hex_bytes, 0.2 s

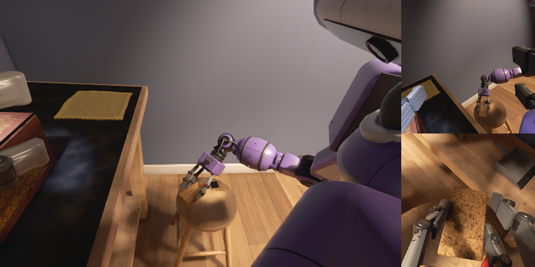R 31 693 565, -53 69 -49, -68 0 73, 60. L -184 96 167, 44 11 89, 90 -1 -45, 128. Camera 1251, 5 58 82, 100 -9 0

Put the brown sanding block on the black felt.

9F482A6917C8815830D57800800801800800800000
